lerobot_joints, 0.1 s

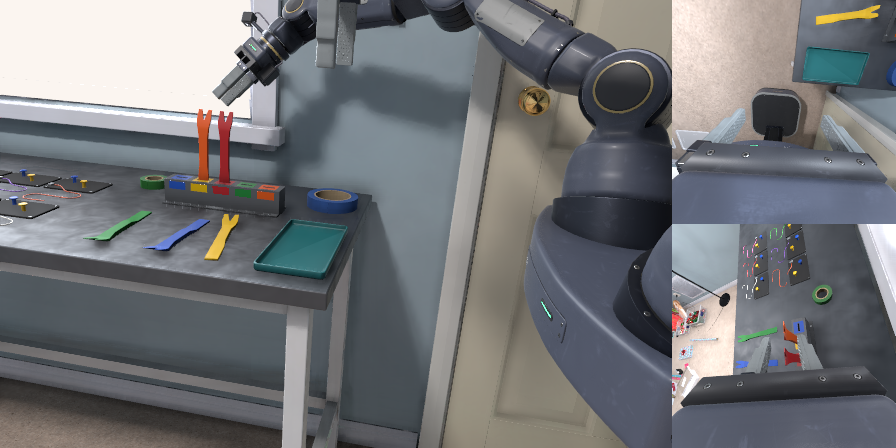R joints 27 56 8 35 13 54 -29, 742 -437 227, 64 29 -71, 0 -93 -38, 38. L joints -42 38 -3 73 -14 82 43, 443 -48 328, 0 0 -100, 0 -100 0, 110. Torso joints 506. Camera 325 588 344, 15 -93 -33, -98 -18 7
{"right_j1.pos": 27.3, "right_j2.pos": 55.8, "right_j3.pos": 7.9, "right_j4.pos": 35.1, "right_j5.pos": 13.4, "right_j6.pos": 53.5, "right_j7.pos": -28.7, "right_grip.pos": 34, "left_j1.pos": -42.0, "left_j2.pos": 37.7, "left_j3.pos": -3.1, "left_j4.pos": 73.5, "left_j5.pos": -13.7, "left_j6.pos": 82.1, "left_j7.pos": 42.8, "left_grip.pos": 100, "t1.pos": 505.7}

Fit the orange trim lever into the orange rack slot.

{"right_j1.pos": 26.2, "right_j2.pos": 60.4, "right_j3.pos": 7.5, "right_j4.pos": 30.0, "right_j5.pos": 13.0, "right_j6.pos": 54.0, "right_j7.pos": -28.1, "right_grip.pos": 34, "left_j1.pos": -42.0, "left_j2.pos": 37.7, "left_j3.pos": -3.1, "left_j4.pos": 73.5, "left_j5.pos": -13.7, "left_j6.pos": 82.1, "left_j7.pos": 42.8, "left_grip.pos": 100, "t1.pos": 505.7}
